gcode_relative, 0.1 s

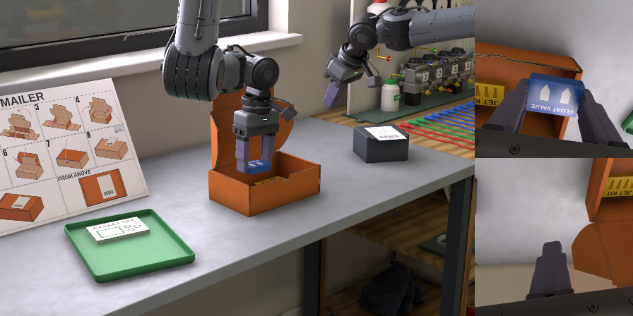R 336 -184 206, 48 11 -87, -35 94 -7, 0. L 246 71 112, -1 6 -100, -22 97 6, 59. Base. Camera -1128 787 659, 85 -42 -32, -44 -90 -1

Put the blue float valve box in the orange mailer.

T1 G91 G1 X0.0 Y0.0 Z0.0 A0.0 B0.0 C0.0 S0.3
T2 G91 G1 X8.5 Y-20.6 Z-1.0 A-0.5 B-0.3 C0.0 S56.9
